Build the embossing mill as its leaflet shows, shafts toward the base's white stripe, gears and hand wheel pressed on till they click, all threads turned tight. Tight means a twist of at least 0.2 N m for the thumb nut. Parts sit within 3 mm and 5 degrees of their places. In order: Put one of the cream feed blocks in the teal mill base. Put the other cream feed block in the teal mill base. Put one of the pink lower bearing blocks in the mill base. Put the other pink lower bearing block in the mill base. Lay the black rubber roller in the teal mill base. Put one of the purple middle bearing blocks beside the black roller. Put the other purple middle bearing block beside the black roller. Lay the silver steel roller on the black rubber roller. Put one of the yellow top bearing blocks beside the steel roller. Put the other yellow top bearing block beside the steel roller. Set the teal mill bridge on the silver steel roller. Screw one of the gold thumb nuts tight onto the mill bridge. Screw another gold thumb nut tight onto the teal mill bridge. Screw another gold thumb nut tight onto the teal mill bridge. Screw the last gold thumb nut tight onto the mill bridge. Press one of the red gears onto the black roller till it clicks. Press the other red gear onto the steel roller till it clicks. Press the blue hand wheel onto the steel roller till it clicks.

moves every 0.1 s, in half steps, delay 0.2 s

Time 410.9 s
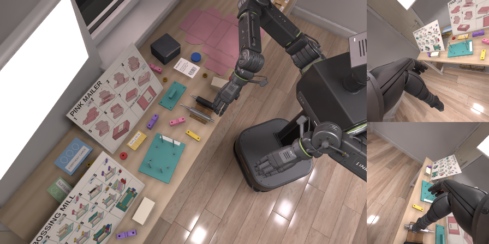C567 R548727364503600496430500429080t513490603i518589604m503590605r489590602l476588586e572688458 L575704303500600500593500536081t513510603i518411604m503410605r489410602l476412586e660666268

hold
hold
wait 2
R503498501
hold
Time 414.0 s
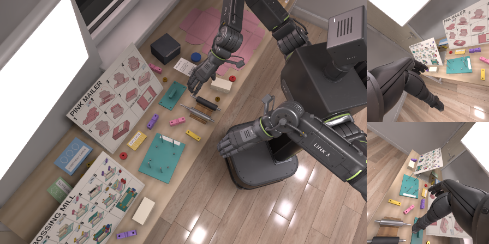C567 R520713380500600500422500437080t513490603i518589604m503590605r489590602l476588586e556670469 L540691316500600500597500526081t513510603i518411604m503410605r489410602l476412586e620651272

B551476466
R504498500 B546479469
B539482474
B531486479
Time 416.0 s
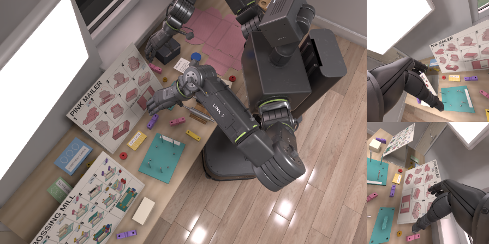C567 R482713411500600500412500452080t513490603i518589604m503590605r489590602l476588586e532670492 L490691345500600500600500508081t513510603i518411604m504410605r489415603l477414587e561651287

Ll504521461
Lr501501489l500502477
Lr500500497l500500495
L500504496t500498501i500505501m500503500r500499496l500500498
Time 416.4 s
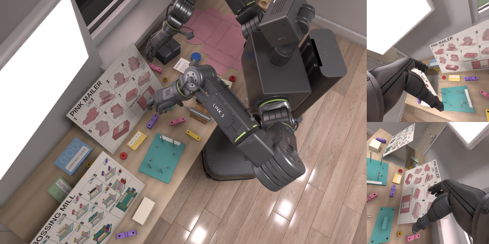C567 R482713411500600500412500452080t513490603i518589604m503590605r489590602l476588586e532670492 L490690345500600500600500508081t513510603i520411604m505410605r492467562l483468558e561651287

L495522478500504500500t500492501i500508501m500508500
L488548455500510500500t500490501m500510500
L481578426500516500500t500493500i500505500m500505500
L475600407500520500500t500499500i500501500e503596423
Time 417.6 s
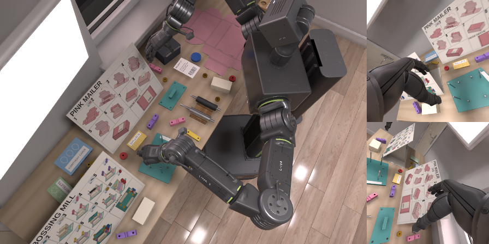C567 R482713411500600500412500452080t513490603i518589604m503590605r489590602l476588586e532670493 L479729310501600501598500482066t513500604i520421605m505422605r492466555l483467550e565687264

L468618390500522500500
L468618390501522502500
L467614393499522503500
L469610398499520503500
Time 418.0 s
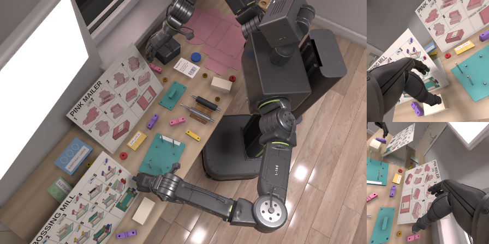C567 R482713411500600500412500452080t513490603i518589604m503590605r489590602l476588586e532670493 L473751290501600500595499468066t513500604i520421605m505422605r492466555l483467550e566697263

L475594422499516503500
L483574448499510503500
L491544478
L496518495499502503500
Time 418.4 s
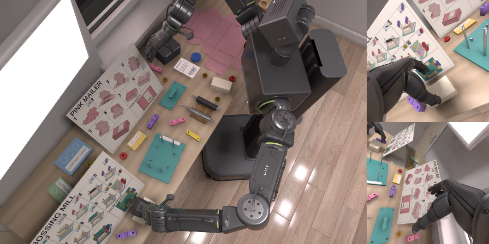C567 R482713411500600500412500452080t513490603i518589604m503590605r489590602l476588586e532670493 L468771272502600501590499456066t513500604i520421605m505422605r492466555l483467550e558704265

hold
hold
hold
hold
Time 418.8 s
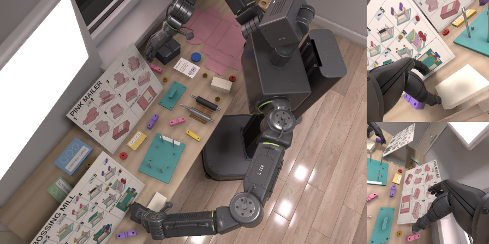C567 R482713411500600500412500452080t513490603i518589604m503590605r489590602l476588586e532670493 L466777268500600500589500454066t513500604i520421605m505422605r492466555l483467550e555708266

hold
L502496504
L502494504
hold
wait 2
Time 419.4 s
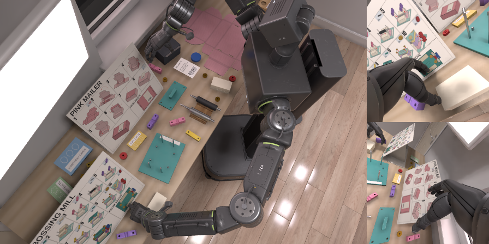C567 R482713411500600500412500452080t513490603i518589604m503590605r489590602l476588586e532670493 L466777269500600500589500454066t513500604i520421605m505422605r492466555l483467550e555708266

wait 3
L532490515500504500500
L559486528500506500500
L570492534501508502500
L562504531501508502500e552494483
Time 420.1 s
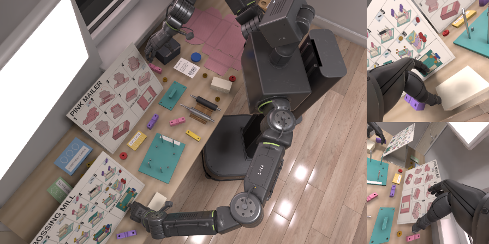C567 R481713411500600500412500452080t513490603i518589604m503590605r489590602l476588586e532670493 L467776269500600500588500453066t513500604i520421605m505422605r492466555l483467550e556707266

L539508521e526494489
hold
L506500504
hold
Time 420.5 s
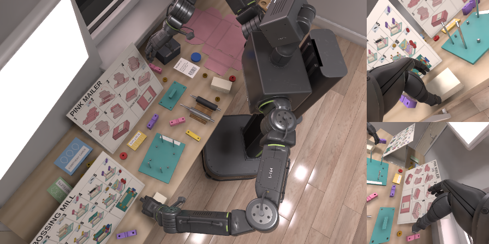C567 R482713411500600500412500452080t513490603i518589604m503590605r489590602l476588586e532670493 L478776274499600500586501450066t513500604i520421605m505422605r492466555l483467550e566706262

hold
hold
hold
L503500501
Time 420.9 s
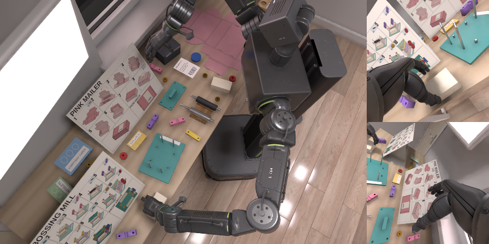C567 R482713411500600500412500452080t513490603i518589604m503590605r489590602l476588586e532670492 L478776274499600500586501449066t513500604i520421605m505422605r492466555l483467550e567706262

hold
hold
hold
hold
hold
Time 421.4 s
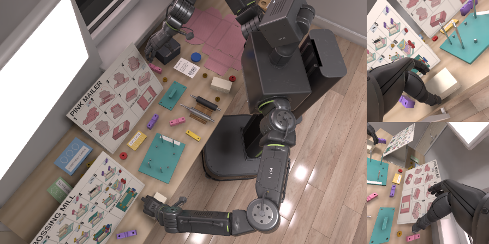C567 R482713411500600500412500452080t513490603i518589604m503590605r489590602l476588586e532670492 L478777274500600500586501449066t513500604i520421605m505422605r492466555l483467550e567706262

hold
L500514500
L497528499499498498500
L497538499
L499536498
L502534499
L502528499
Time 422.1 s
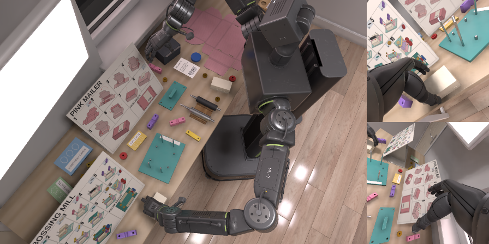C567 R482713411500600500412500452080t513490603i518589604m503590605r489590602l476588586e532670492 L478781274500600500587500450066t513500604i520421605m505422605r492466555l483467550e565707262

L503518501
hold
hold
hold
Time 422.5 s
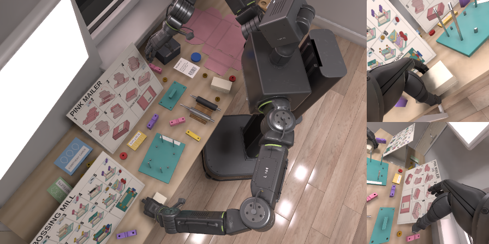C567 R482713411500600500412500452080t513490603i518589604m503590605r489590602l476588586e532670492 L478786274501600500587500450066t513500604i520421605m505422605r492466555l483467550e563709263

Lt500496500i500503500m500503500
Lt500494500i500505500m500505500
Lt500494500m500505500
Lt500494500i500505500m500505500
Lt500495500i500505500m500505500
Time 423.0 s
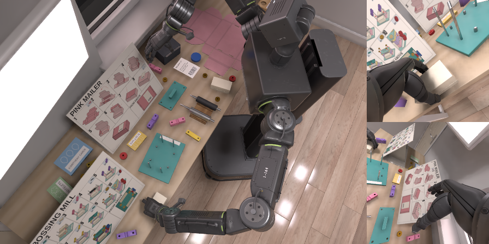C567 R482713411500600500412500452080t513490603i518589604m503590605r489590602l476588586e532670492 L478787274500600500587500450058t513496604i520425605m505425605r492466555l483467550e563709263

Lt500495500i500505500m500505500
Lt499500500i500505500m500505500
Lt500495500i500502500m500502500
Lt501484499i500505500m500505499r500500498l500500498
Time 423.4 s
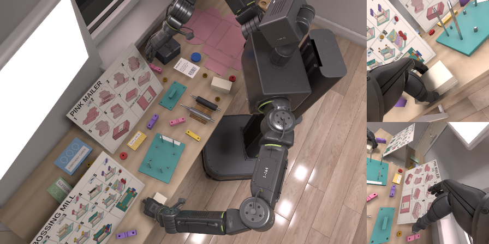C567 R482713411500600500412500452080t513490603i518589604m503590605r489590602l476588586e532670492 L478787274500600500587500450050t513492604i520430605m505430605r492466555l483467550e563709263

Lt502474496i499509499m500509498
Lt502474495i499511499m500511497r500500497l500500498
Lt502475495i499513498m499513497l500500498
Lr500500498
Lr500500498l501500498
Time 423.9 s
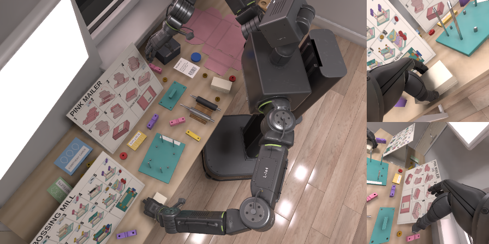C567 R482713411500600500412500452080t513490603i518589604m503590605r489590602l476588586e532670492 L478787274500600500587500450047t513489605i520430605m506430605r492466553l482467548e563709263

Lt501475495r500500498
hold
L501494502r500500498l500500498
L501472502
L500446506
L500416526
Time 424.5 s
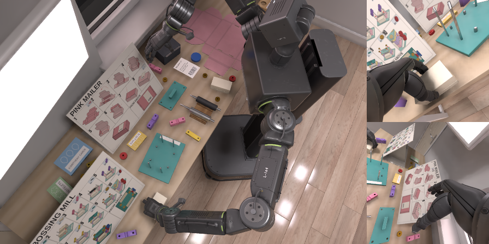C567 R482713411500600500412500452080t513490603i518589604m503590605r489590602l476588586e532670492 L478786274501600500587500450046t513490605i519431605m505430605r492467549l483467545e563709263

L499394550500498500500r499499499l500499499
L498380574500494500500
L496374590500494500500e506464500
L494378602500492500500e491462504
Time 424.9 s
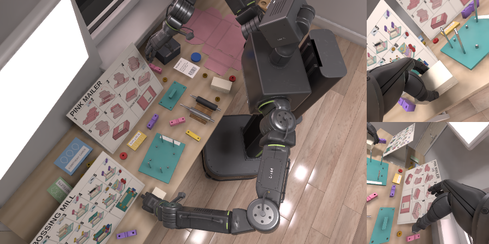C567 R482713411500600500412500452080t513490603i518589604m503590605r489590602l476588586e532670492 L477772279500600500587500451046t513490605i519431605m505430605r492466548l482467544e566705262

L492386613500492500500r500499499l500499500e478458509
L489410627500492500500e459456517
L488434641500494500500
L487464652500494500500
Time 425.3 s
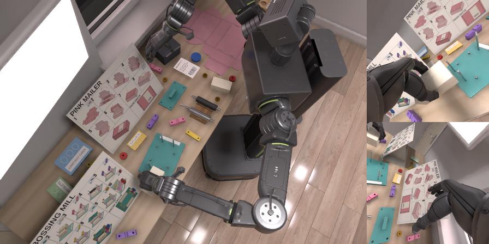C567 R482713411500600500412500452080t513490603i518589604m503590605r489590602l476588586e532670492 L476751297500600499589500455046t513490605i519431605m505430605r491465547l482466543e567699262

L487492652502492499500
L489542627502492499500
L492588592503492501500
L497616551503494501500e445532525
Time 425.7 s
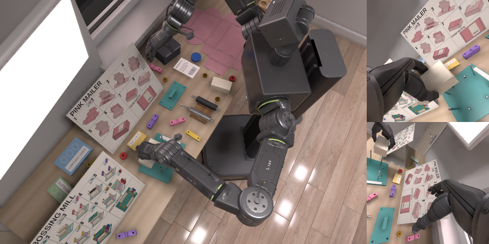C567 R482713411500600500412500452080t513490603i518589604m503590605r489590602l476588586e532670492 L473746323500600499591499459046t513490605i519431605m505430605r491465547l482465543e555691267

L500622522503496501500e461540516
L504604505e474538511
L504586498
L504568498
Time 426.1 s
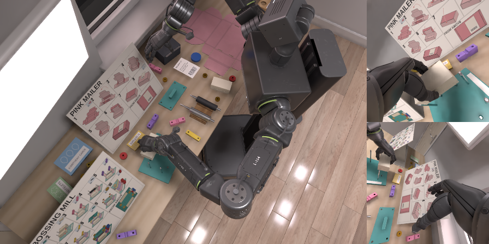C567 R482713411500600500412500452080t513490603i518589604m503590605r489590602l476588586e532670492 L472765332500600500593499463046t513490605i519431605m505430605r491465547l482465543e544695273

L504558498
L504538498
hold
L502502499
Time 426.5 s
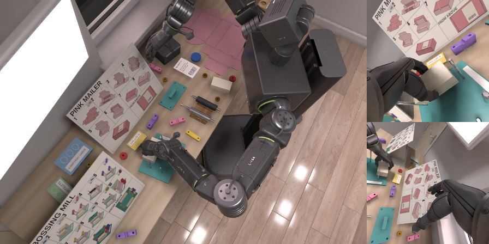C567 R482713411500600500412500452080t513490603i518589604m503590605r489590602l476588586e532670493 L472777332500600500593500463046t513490605i519431605m505430605r491465547l482465543e542701274

hold
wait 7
L500500500
L500506500
L500510500
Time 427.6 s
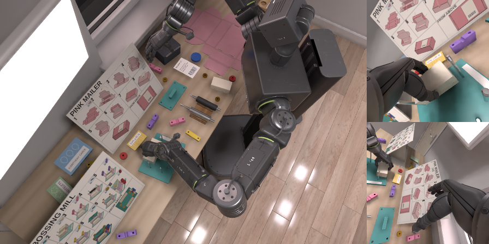C567 R482713411500600500412500452080t513490603i518589604m503590605r489590602l476588586e532670492 L472778332500600500593500463046t513490605i519431605m505430605r491465547l482465543e541702274

L500512500
L500510500
L502510499
L503512501
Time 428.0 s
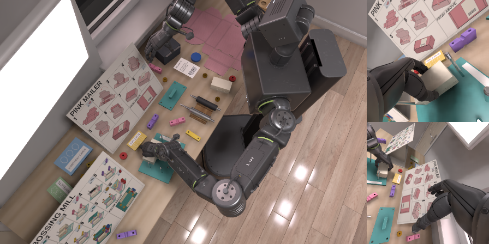C567 R482713411500600500412500452080t513490603i518589604m503590605r489590602l476588586e532670492 L472781332500600500593500463046t513490605i519431605m505430605r491465547l482465543e541703274

L503512501
L503510501
L502506499
hold
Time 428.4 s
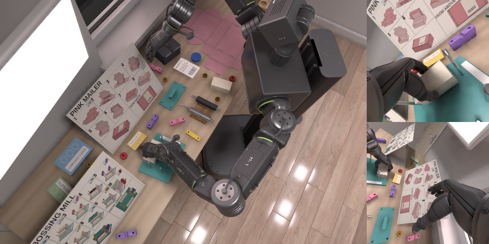C567 R482713411500600500412500452080t513490603i518589604m503590605r489590602l476588586e532670492 L472783332500600500593500463046t513490605i519431605m505430605r491465547l482465543e540705274

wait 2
Lt501483498i499508500m500508499r500499500
Lt500496500i500502500m500502500r500499500
Lt500501500i500499500m500499500r500501500
Lt500501500i500499500m500499500r500501500
Lt500502500i500498500m500498500
Lt500502500i500498500m500498500
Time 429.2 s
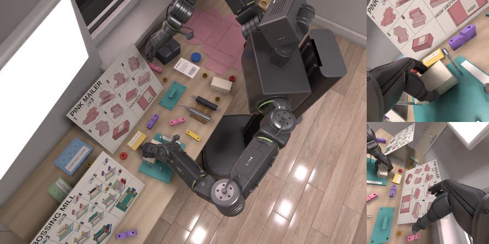C567 R482713411500600500412500452080t513490603i518589604m503590605r489590602l476588586e532670492 L472783332500600500593500463050t513491605i519429605m505429605r492465547l482465543e540705275

Lt500508500i500494500m500494500r500500501l500500501
Lt500506500l500501503
Li500497500m500497500r500501505
Lr500501504l501502503
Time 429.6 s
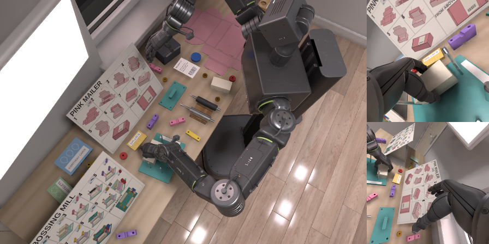C567 R482713411500600500412500452080t513490603i518589604m503590605r489590602l476588586e532670492 L472784332500600500593500463059t513496605i519424605m505424605r492465548l482465544e540705275

Ll501501503
Lr500500502l501501502
hold
Lr500500502l500500501
Lr500500502l500500501
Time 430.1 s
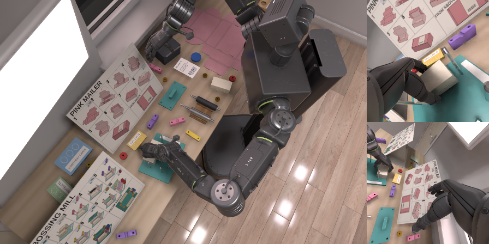C567 R482713411500600500412500452080t513490603i518589604m503590605r489590602l476588586e532670492 L472784332500600500593500463063t513498605i519423605m505423605r492466553l482468548e540705275

Ll500500501
L503490501l500500501
L501464502
L501436502e506462498
L501412502
L506406498
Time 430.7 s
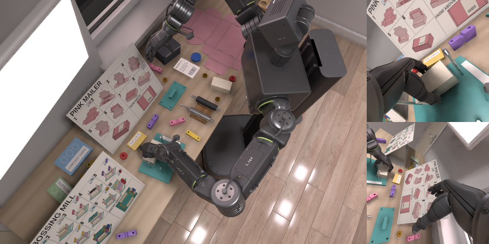C567 R482713411500600500412500452080t513490603i518589604m503590605r489590602l476588586e532670492 L472782332500600500593500463063t513498605i519423605m505423605r492467555l482468550e541704274

L515416489
L519436484
L516462487
hold
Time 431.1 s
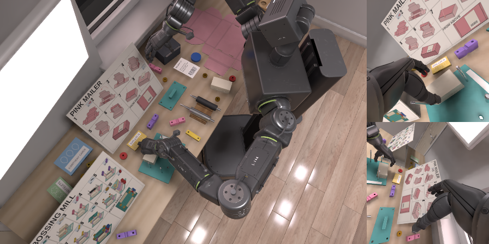C567 R482713411500600500412500452080t513490603i518589604m503590605r489590602l476588586e532670493 L473766331500600500593500463063t513498605i519423605m505423605r492466555l482468550e545696272

hold
hold
hold
B498500500
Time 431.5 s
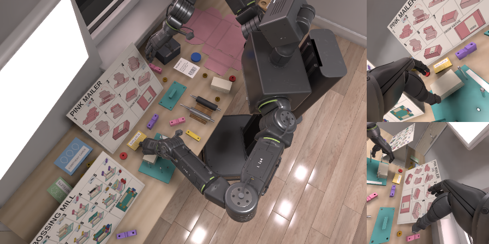C567 R482713411500600500412500452080t513490603i518589604m503590605r489590602l476588586e532670492 L474762329500600500593500463063t513498605i519423605m505423605r492466555l482468550e548695270

B489503500
B474506500
B460509500
B452512500
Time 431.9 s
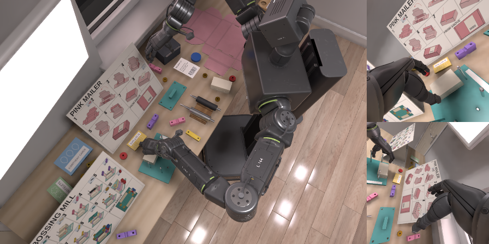C567 R482713411500600500412500452080t513490603i518589604m503590605r489590602l476588586e534670492 L475762329501600500593499463063t513498605i519423605m505423605r492466555l482468550e550695270

B449513500
B453511500
B463508501
B478505500
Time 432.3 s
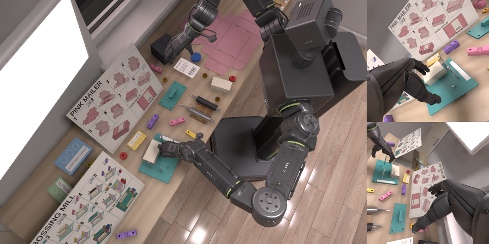C567 R504712408499600500412499452080t513490603i518589604m503590605r489590602l476588586e554670489 L497761326500600500593500463063t513498605i519423605m505423605r492466555l482468550e569695267

hold
hold
hold
hold
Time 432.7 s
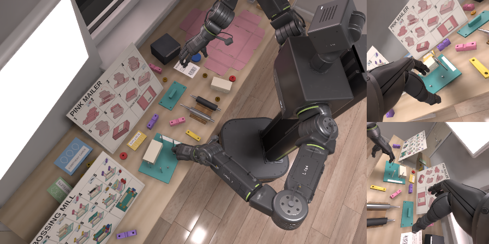C567 R515712406500600500412500452080t513490603i518589604m503590605r489590602l476588586e564670487 L508761324500600500593500463063t513498605i519423605m505423605r492466555l482468550e580695266

hold
hold
hold
hold
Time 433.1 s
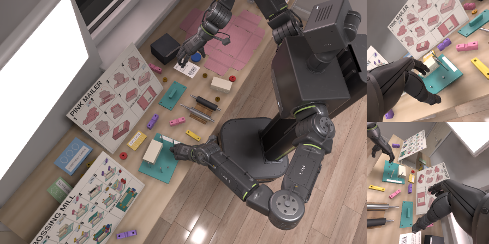C567 R514713406500600500412500452080t513490603i518589604m503590605r489590602l476588586e564670488 L506762324500600500593500463063t513498605i519423605m505423605r492466555l482468550e580695265

hold
hold
hold
L514502524500510500500t500502500i501499500m500499500
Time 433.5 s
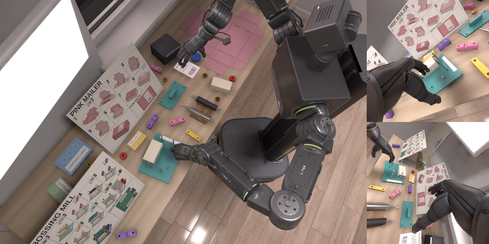C567 R513713406500600500412500452080t513490603i518589604m503590605r489590602l476588586e564670488 L506762325500600500593500463063t513498605i519423605m505423605r492466555l482468550e580695266

L526504552500522500500
L541508585500536500500t500501500i500499500
L553512608500546500500m500499500
L561514622500552500500e450494536
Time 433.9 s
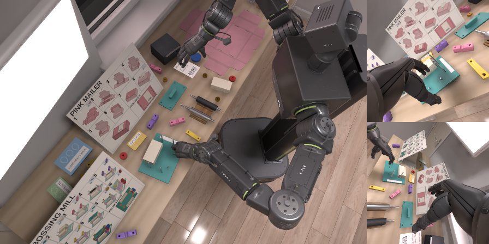C567 R514713406500600500412500452080t513490603i518589604m503590605r489590602l476588586e564670488 L508762328500600500591500458065t513500605i520422605m505422605r492466555l482468550e579695266

L563514628500556500500e441492546
L563514628500556500500e436494554
L563514628502556499500e432498562
L564514630502556499500e430498572
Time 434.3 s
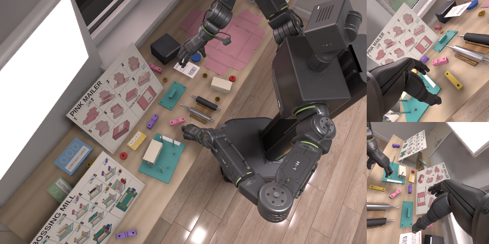C567 R514713406500600500412500452080t513490603i518589604m503590605r489590602l476588586e564670488 L518765348500600499574500433066t512500605i520422605m505421605r492466555l482468550e571694272

L566514629502558499500e429500585
L566514629502558499500e431502591
L566514629502556499500e434502603
L564514630502556499500
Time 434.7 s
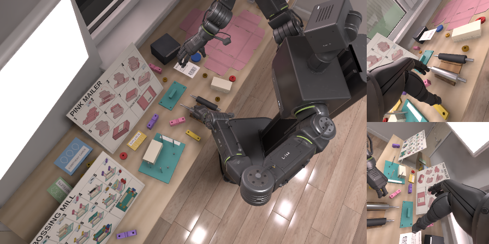C567 R514713406500600500412500452080t513490603i518589604m503590605r489590602l476588586e564670488 L528767371500600499547499412066t512500605i520422605m505421605r492466555l482468550e558694284

L564514630503556501500
L564514630503556501500
L564514630503556501500
L562512626502554499500
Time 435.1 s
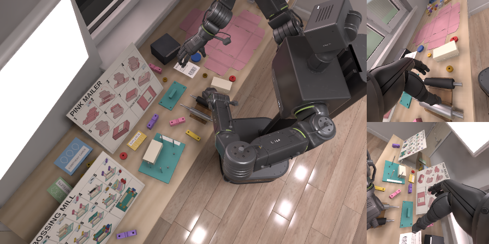C567 R514713407500600500412500452080t513490603i518589604m503590605r489590602l476588586e564670488 L540770394500600499514499401066t512500605i520422605m505421605r492466555l482468550e547694304

L558512617502552499500
L548520591502540499500e490546593
L534526562503528501500
L517522532
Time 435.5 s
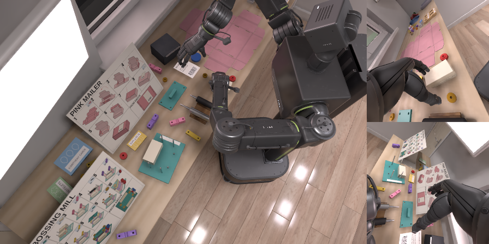C567 R514713407500600500412500452080t513490603i518589604m503590605r489590602l476588586e564670488 L550773416500600499481499402066t512500605i520422605m505421605r492466555l482468550e542700325

hold
hold
hold
hold
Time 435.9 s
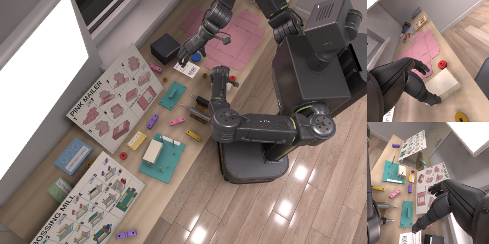C567 R514713407500600500412500452080t513490603i518589604m503590605r489590602l476588586e564670488 L554777424500600500469500405066t512500605i520422605m505421605r492466555l482468550e541705334

hold
hold
L503498497
L502500495
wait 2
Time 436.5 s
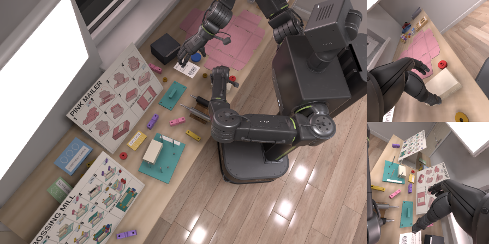C567 R514713407500600500412500452080t513490603i518589604m503590605r489590602l476588586e564670488 L554777424500600500469500405066t512500605i520422605m505421605r492466555l482468550e541705334

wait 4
L502512499
L502528499
L502538499e502536504
L502538499e503548497
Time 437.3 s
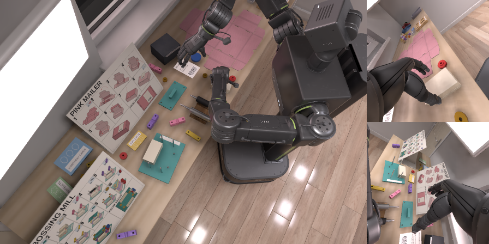C567 R514713407500600500412500452080t513490603i518589604m503590605r489590602l476588586e564670488 L554777424500600500469500405066t512500605i520422605m505421605r492466555l482468550e541706334

L502534499e504546498
L502528499
L503518497
hold
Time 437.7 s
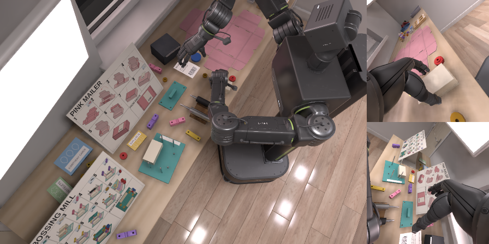C567 R514713407500600500412500452080t513490603i518589604m503590605r489590602l476588586e564670488 L554784424500600500469500405066t512500605i520422605m505421605r492466555l482468550e542713334

hold
hold
Lt500498500i500503500m500503500
Lt500496500i500505500m500505500
hold
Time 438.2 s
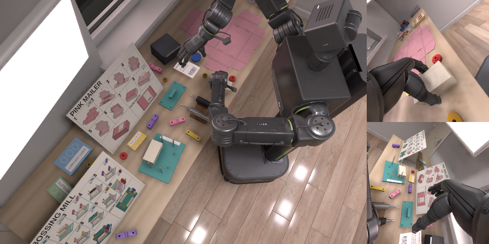C567 R514713407500600500412500452080t513490603i518589604m503590605r489590602l476588586e564670488 L554786424500600500469500405066t512500605i520422605m505421605r492466555l482468550e542715334

Lt500496500i500505500m500505500
Lt500496500i500505500m500505500
Li500505500m500505500
Lt500496500i500505500m500505500
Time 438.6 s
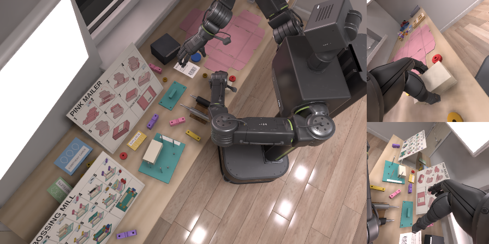C567 R514713407500600500412500452080t513490603i518589604m503590605r489590602l476588586e564670488 L554786424500600500469500405055t513496605i520428605m505428605r492466555l482468550e542715334

Li500505500m500505500
Li500501500m500502500
Lt501487499i500505499m500505498r500499499l500499499
Lt501477497i499509499m500509497r500500497l501500498
Lt501475496i499511498m500511497l501500498
Lt501474495i499513498m500513497r500500498l501500498
